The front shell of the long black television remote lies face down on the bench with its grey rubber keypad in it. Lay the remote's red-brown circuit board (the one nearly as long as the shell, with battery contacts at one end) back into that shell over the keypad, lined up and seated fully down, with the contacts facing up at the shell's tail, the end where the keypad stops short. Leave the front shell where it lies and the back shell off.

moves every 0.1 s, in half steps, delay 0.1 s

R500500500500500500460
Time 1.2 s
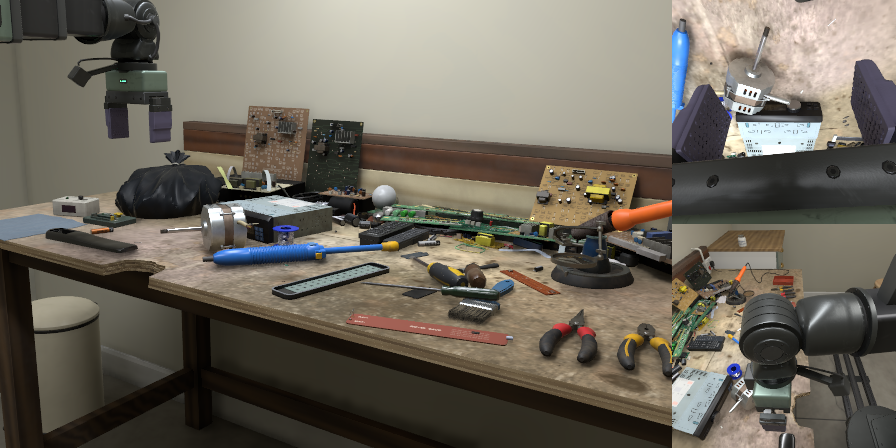C512 R418528541500600500417500556094e407479518

R514500488500506500460
R539500471500514500460
R565500451500520500500
R586500436500528500500
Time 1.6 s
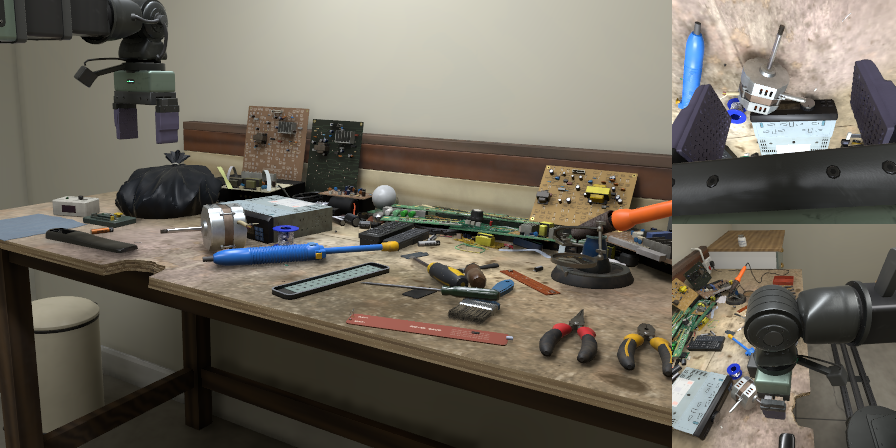C512 R424528536500600500422500562086e410479515

R594500428500532500471
R597500426499532498500
R597500426499532498500
R597500426499532498500
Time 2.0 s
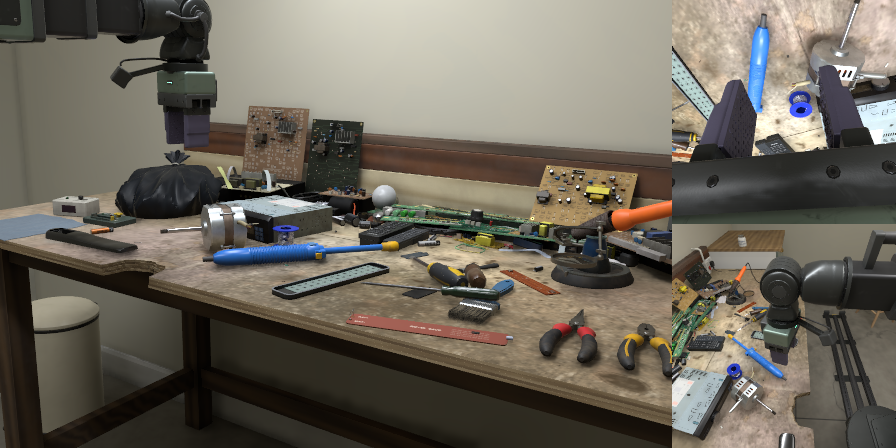C512 R445528520499600501439499579049e427479503

R597500426499532498500
R597500426497532499500
R597500426497532499500
R600500427499534498500
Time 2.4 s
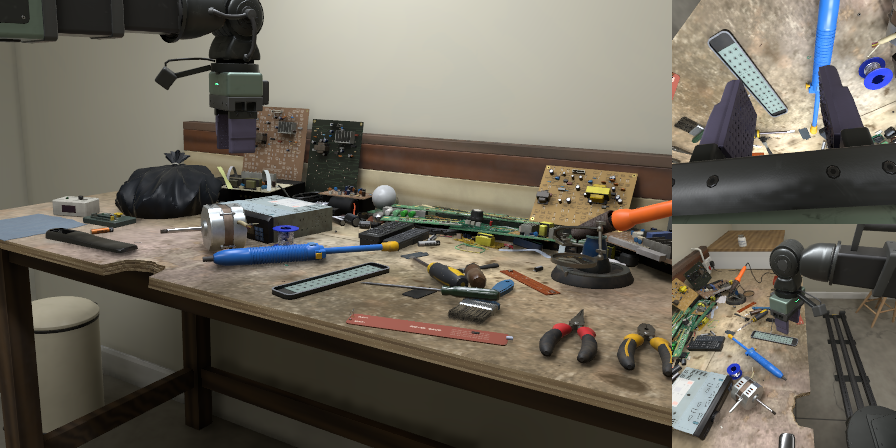C512 R466528504499600500460499592049e444479490

R600500427499534498500
R597500426499532498500
R597500426499532498500
R600500427499532498500
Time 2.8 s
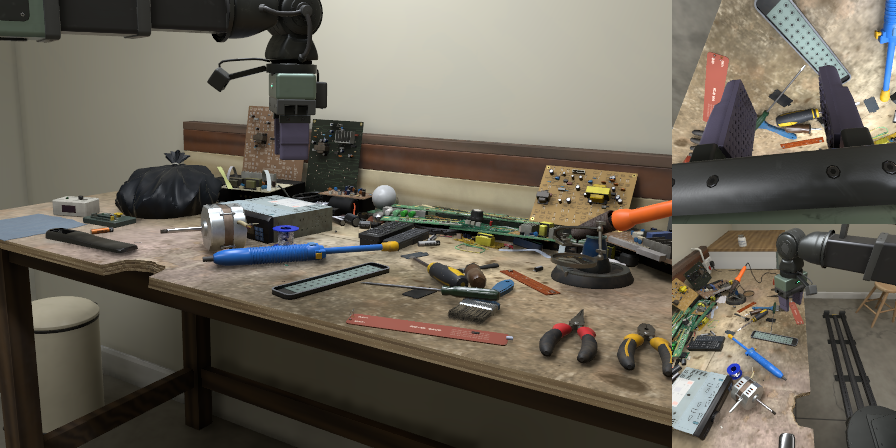C512 R488528488500600501484499599049e463479477

R598500428497532499500
R597500426497532499500
R599500425499534498500
R600500427500534500500
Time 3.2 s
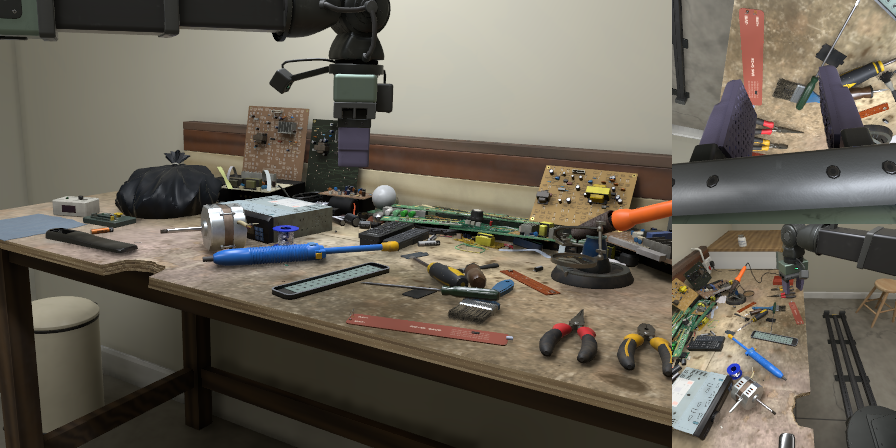C512 R509528471500600500509500600049e483479465

R590500434500530500500
R577500443499524498500
R555500459499518498500
R538500474499512498500
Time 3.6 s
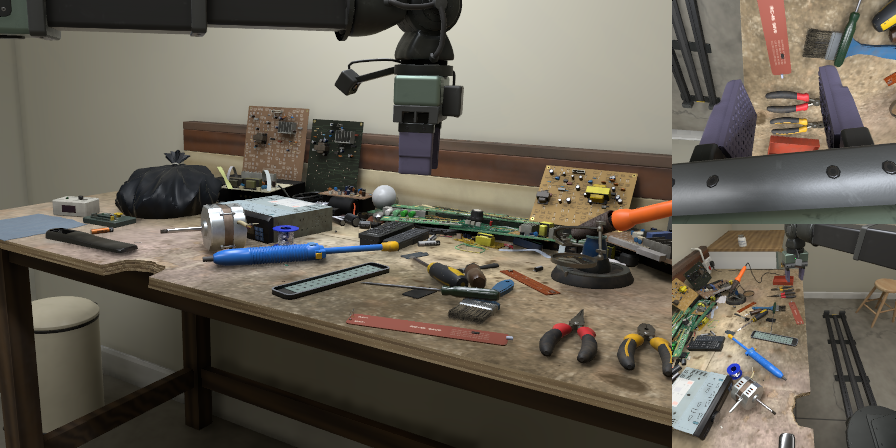C512 R528528457500600501530500595049e502479453

R520500486499506498500
R506500495
hold
hold
R499500498
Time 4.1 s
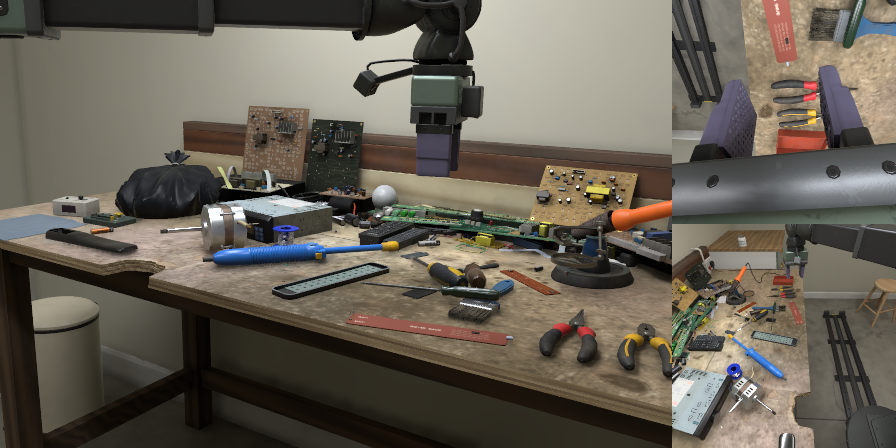C512 R532528455500600500534500594049e507479450

R495500491
R494500483
R495500487
R498500496
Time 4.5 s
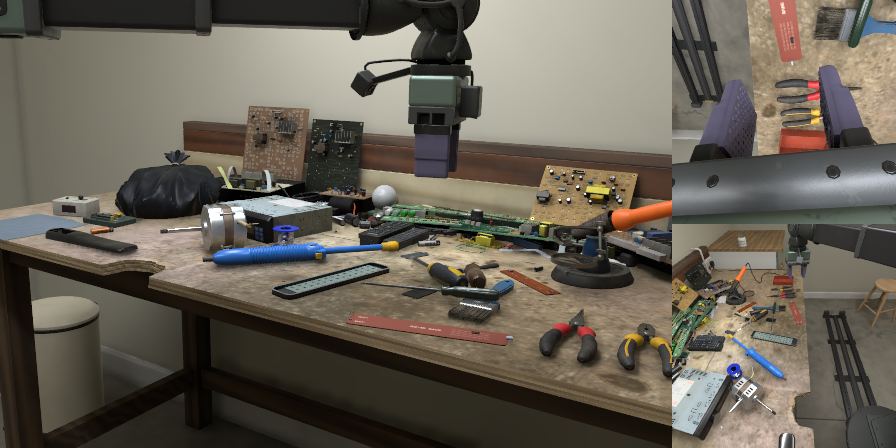C512 R531528452501600500534500594049e506479448

hold
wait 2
R500506500
R500516500e503516501
R500528500e503528501
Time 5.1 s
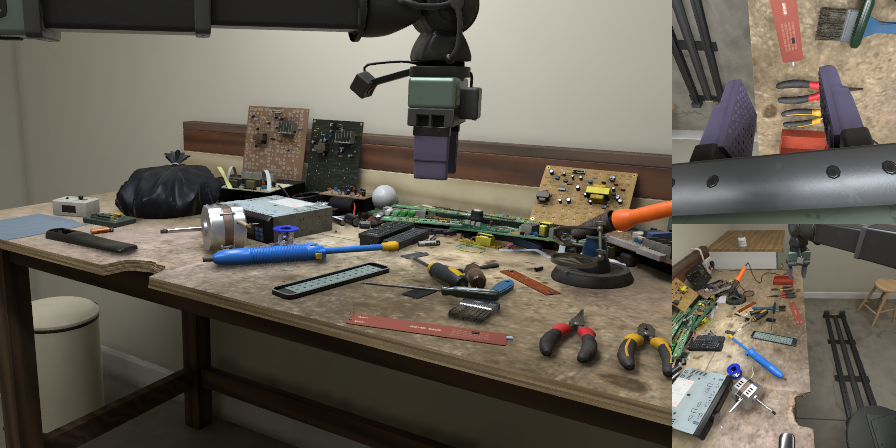C512 R531529452501600500534500594049e506480448

R500538500e503536501
R500548500e503542501
R500554500e503542501
R500554500e503542501
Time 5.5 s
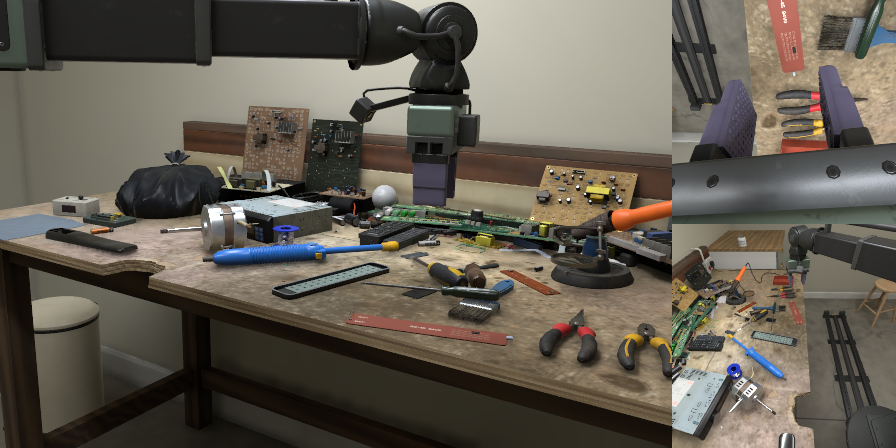C512 R531538452501600500534500594049e506487448

R500556500e503542501
R500558500e503542501
R500556500e503542501
R500556500e503542501
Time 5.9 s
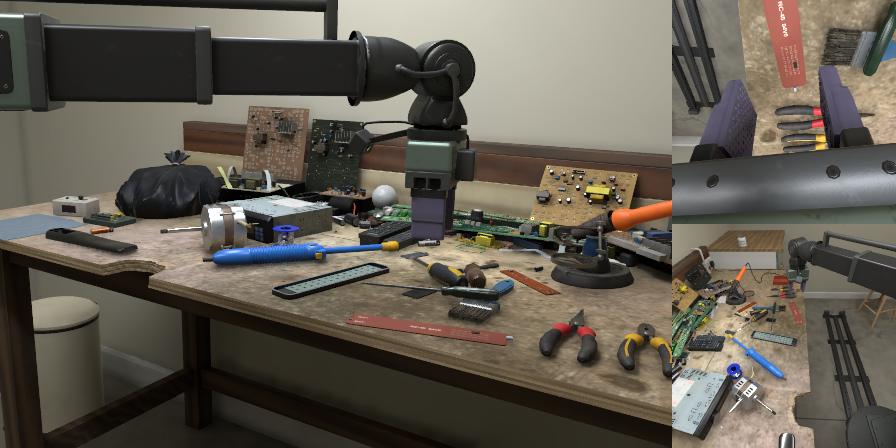C512 R530548452501600500534500594049e506498448

R500558500e503542501
R500556500e503542501
R500556500e503542501
R500556500e503542501
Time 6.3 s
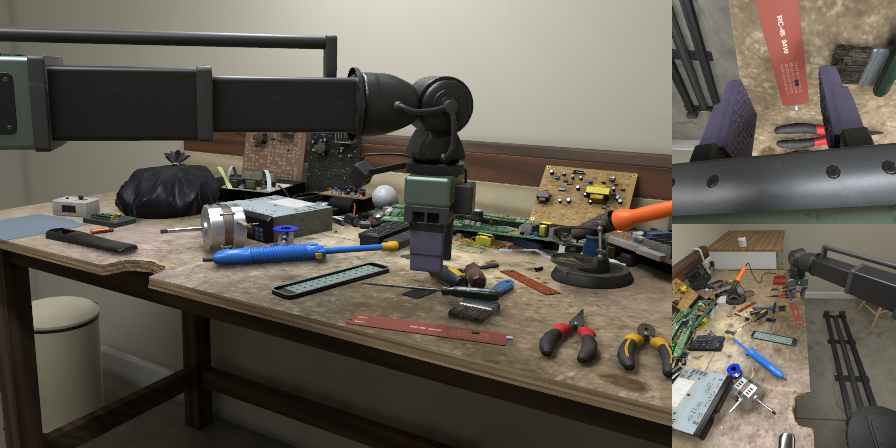C512 R530558452501600500534500594049e506508448

R500556500e503542501
R500556500e503542501
R500556500e503542501
R500552500e503542501
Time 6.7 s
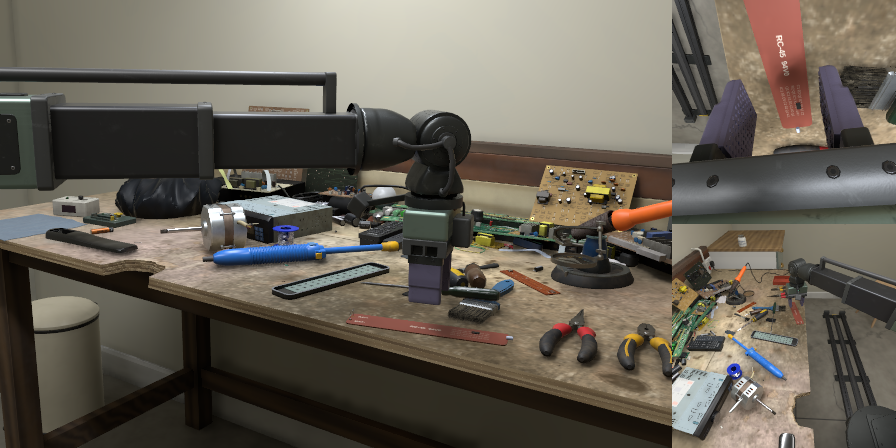C512 R530568452501600500534500594049e506518448

R500546500e503542501
R500534500e503534501
R500518500e503518501
hold
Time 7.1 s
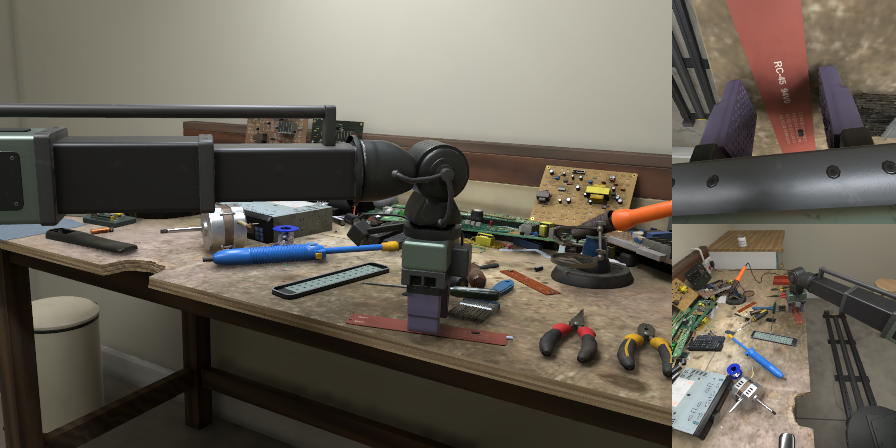C512 R530576452501600500534500594049e506527448

hold
hold
R500504500
R500512500e503512501
R500514500e503514501
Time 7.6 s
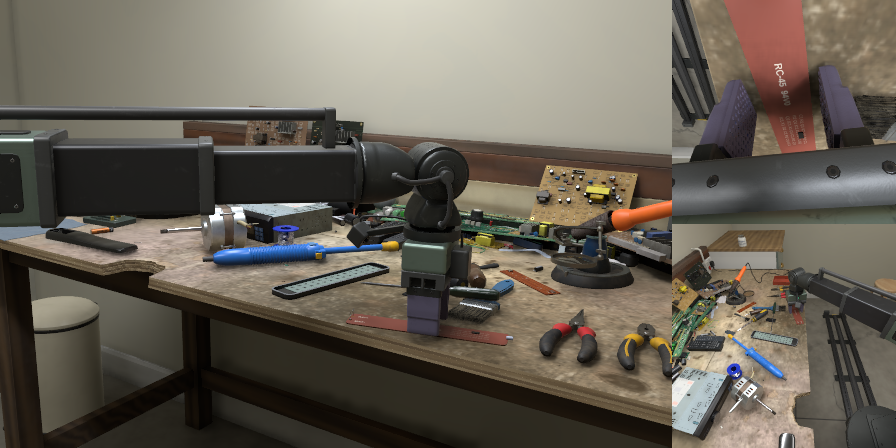C512 R530576452501600500534500594049e506528448

hold
R500500500
R500500500
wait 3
R500500500500500500497
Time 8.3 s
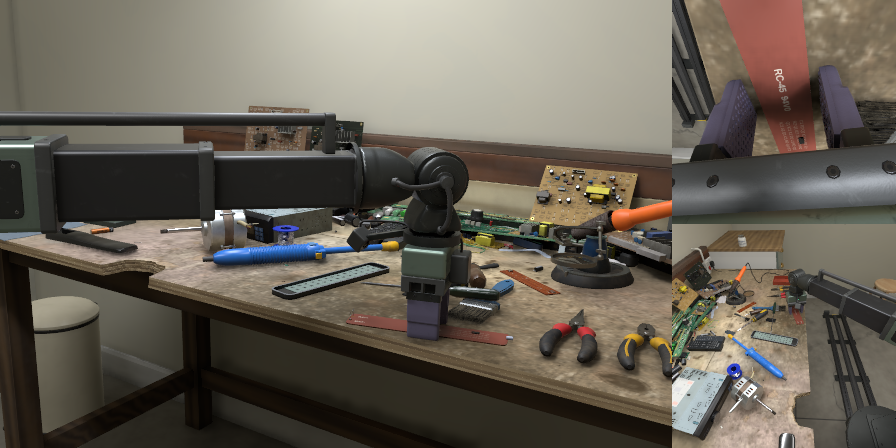C512 R530578452501600500534500594049e506529448

hold
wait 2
R500500500500500500497
hold
R500500500500500500497
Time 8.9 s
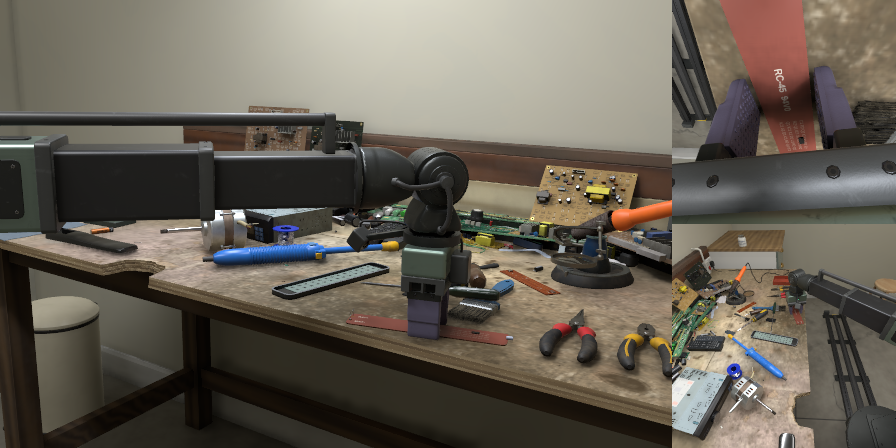C512 R530578452501600500534500594044e506529448

hold
R500500500500500500497
hold
R500500500500500500497
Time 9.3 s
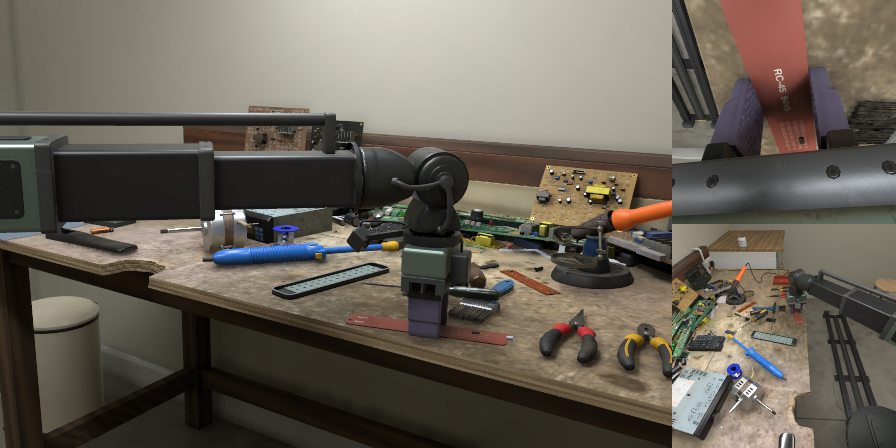C512 R530578452501600500534500594038e506529448

hold
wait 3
R500502500
hold
hold
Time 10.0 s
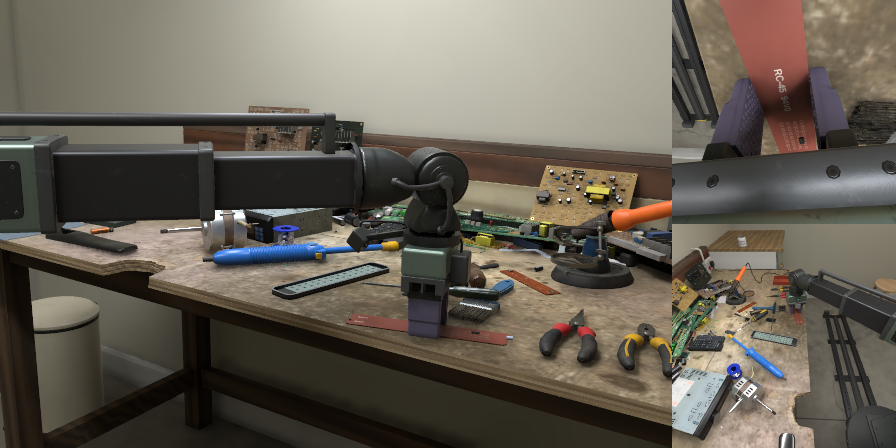C512 R530578452500600500534500594037e506529448

hold
R500498500
R500486500e497484499
R500468500e500468500
R500456500e500460500
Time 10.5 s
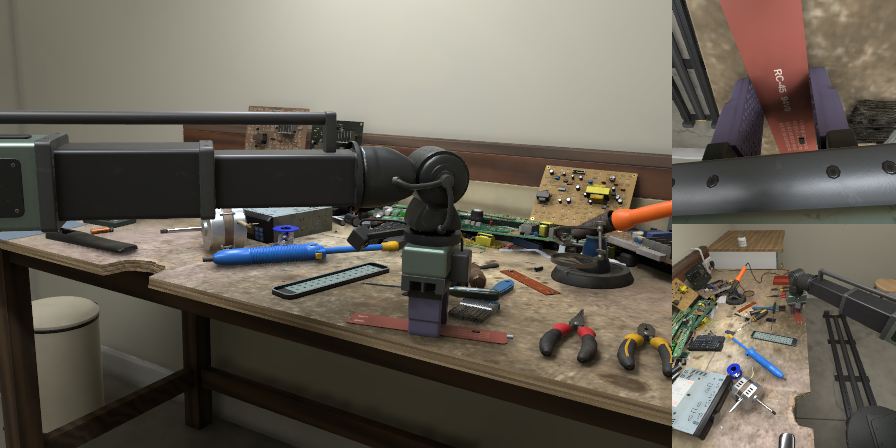C512 R530577452500600500534500594037e506528448

R500454500e500456500
R500462500e500462500
R500480500e500480500
hold
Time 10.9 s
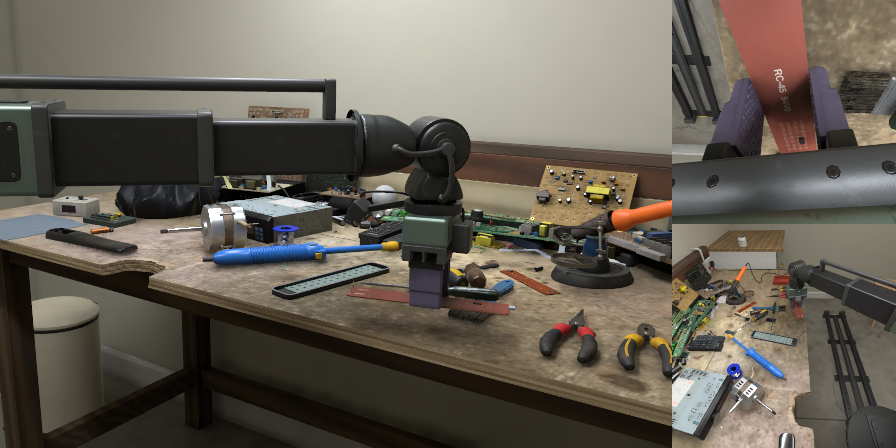C512 R530567452501600500534500594037e506519448

hold
hold
hold
R488500520500488500500
R475500544500472500500
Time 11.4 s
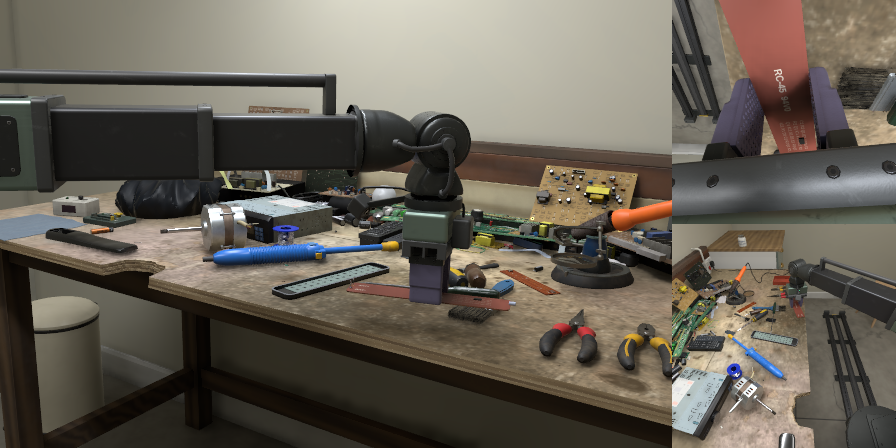C512 R530567453501600500532500595037e506518448

R465500563500460500500
R457500574500452500500
R452500578500450500500
R452500578500450500500
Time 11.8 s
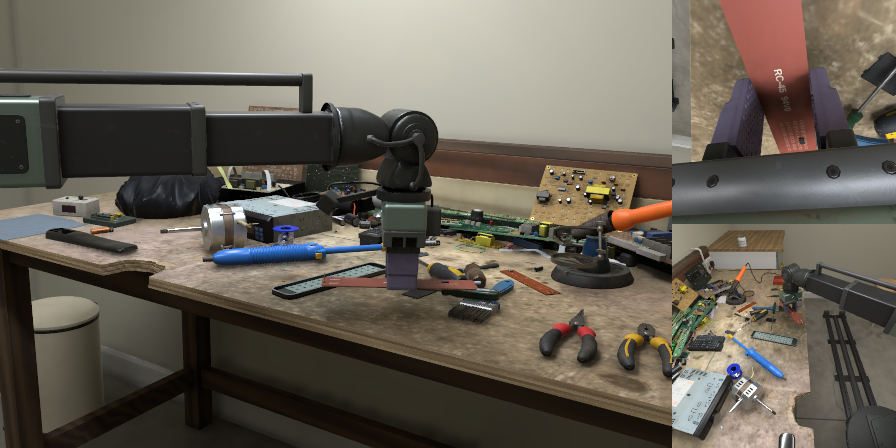C512 R521567467501600500500500600037e498518459

R453500580500450500500
R453500580501450502500
R453500580501450502500
R454500577500450500500
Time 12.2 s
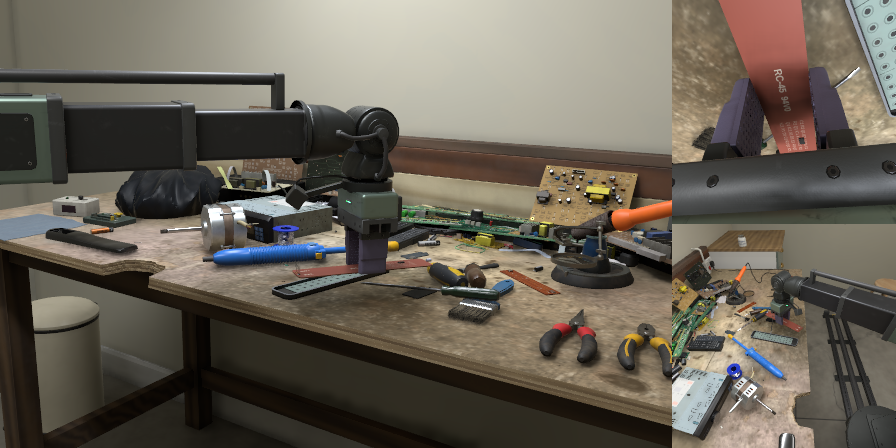C512 R511567485500600500462500592037e489518473

R460500567500456500500
R467500555501464502500
R477500539503476501500
R487500522502486499500
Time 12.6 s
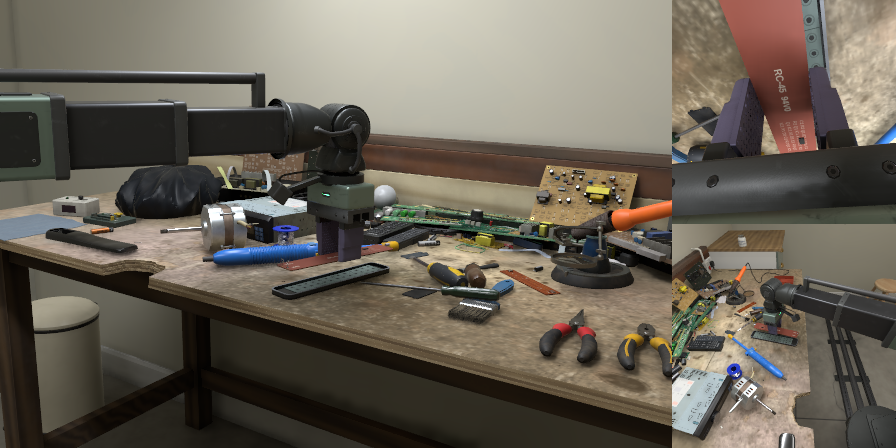C512 R502567499500600500435500576037e481518486

R494500510500494500500
hold
R500500500
hold
R500502500
R500510500e502512499
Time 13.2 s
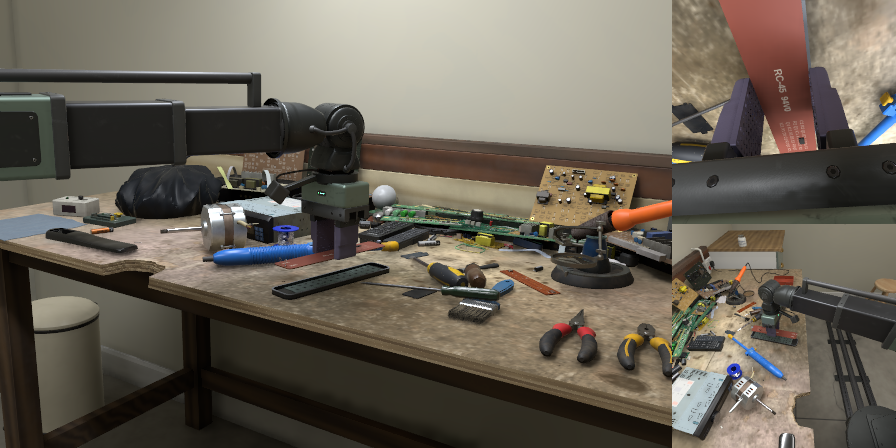C512 R501567501500600500432500573037e479518489

R500526500e502526499
R500538500e502538499
R500540500e502540499
R500528500e502528499
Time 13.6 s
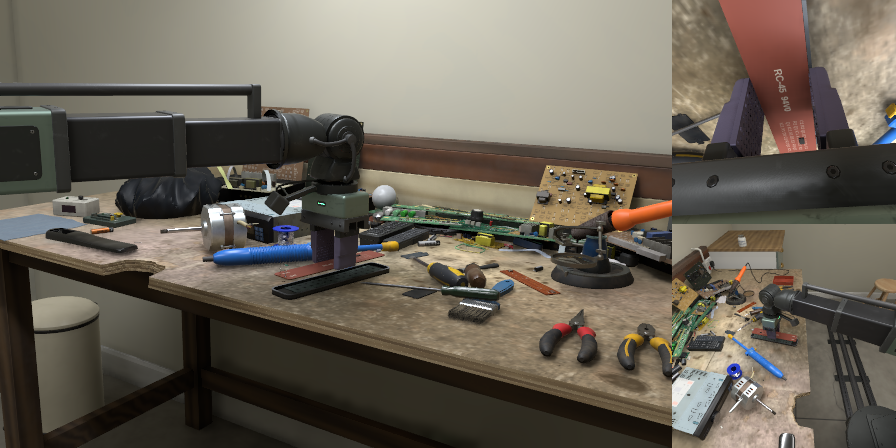C512 R501572501500600500432500573037e479523489

R500512500e502512499
hold
hold
R500500500500500500512
R500500500
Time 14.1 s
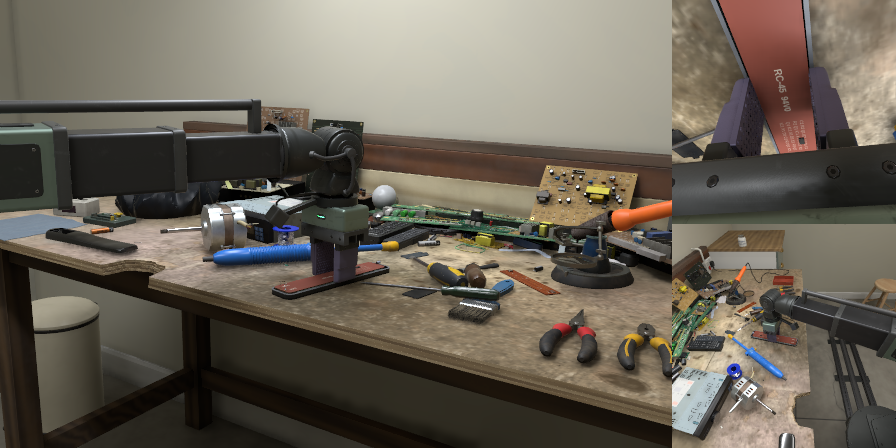C512 R501576501500600500432500573037e479527489

hold
hold
hold
hold
hold
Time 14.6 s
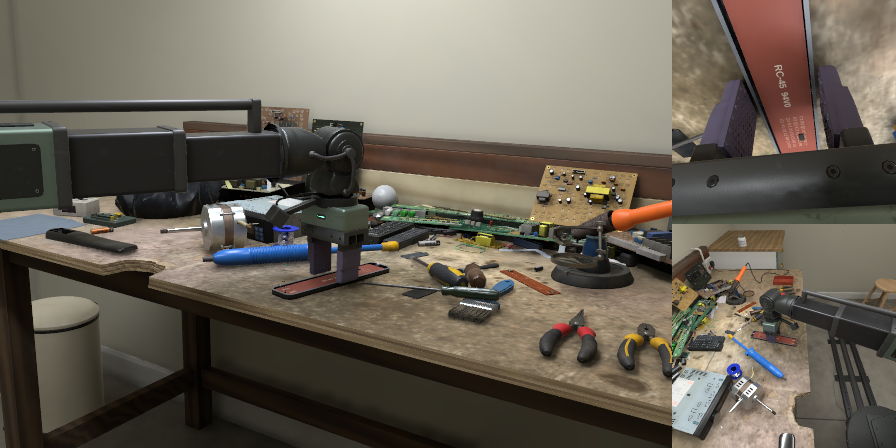C512 R501576501500600500432500573049e479527489

hold
R500498500
R500490500e502490499
R500476500e502476499
R500460500e500464500
R500448500e500458500
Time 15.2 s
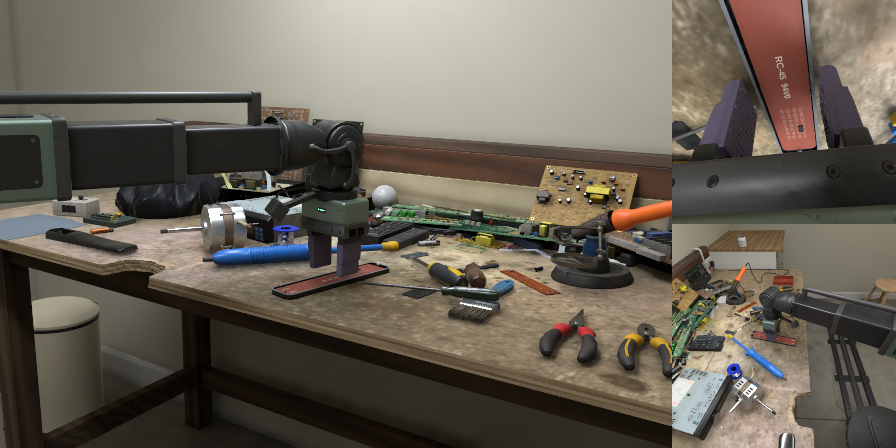C512 R501572501500600500432500573049e479524489

R500444500e500456500
R500442500e502458499
R500444500e502458499
R500444500e500458500
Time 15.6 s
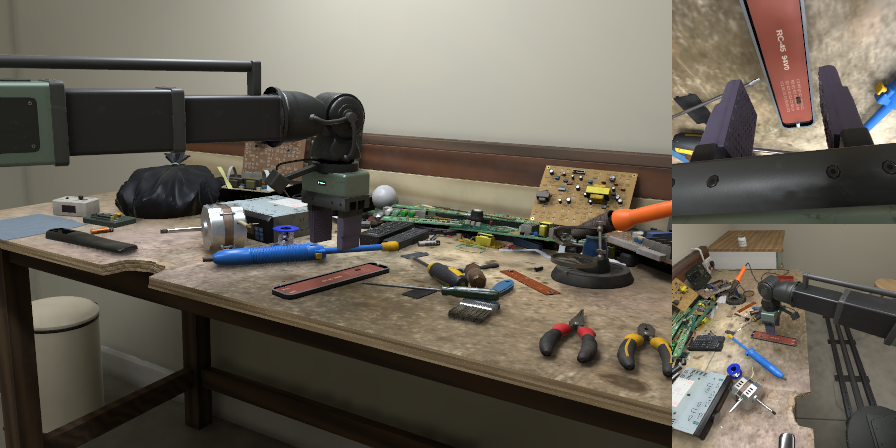C512 R501562501500600500432500573049e479514489

R500448500e500458500
R500460500e500460500
hold
R500496500
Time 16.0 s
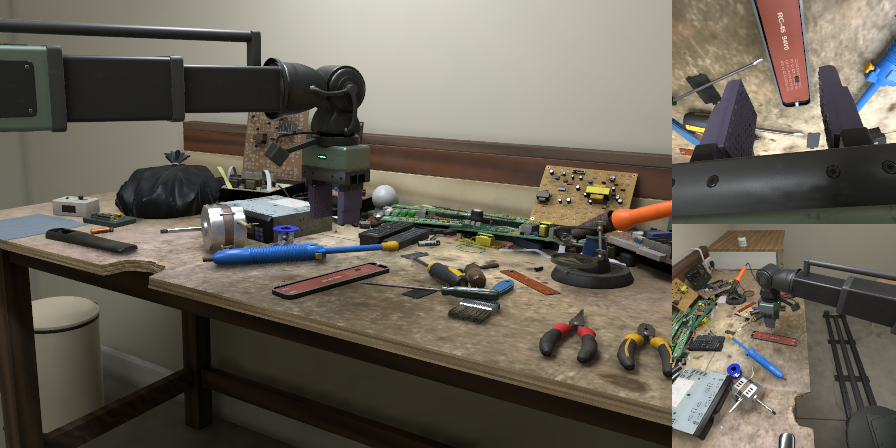C512 R501553501500600500432500573049e479504489

hold
hold
hold
hold
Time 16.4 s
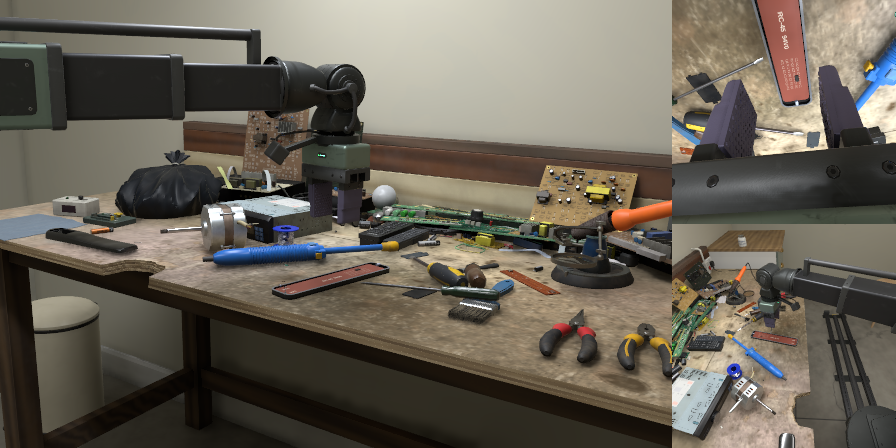C512 R501553501500600500432500573049e479504489

hold
hold
hold
hold
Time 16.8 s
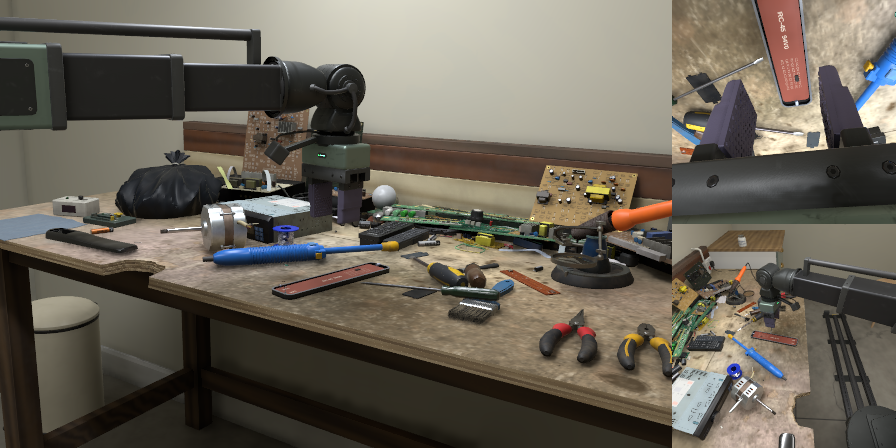C512 R501553501500600500432500573049e479504489

done
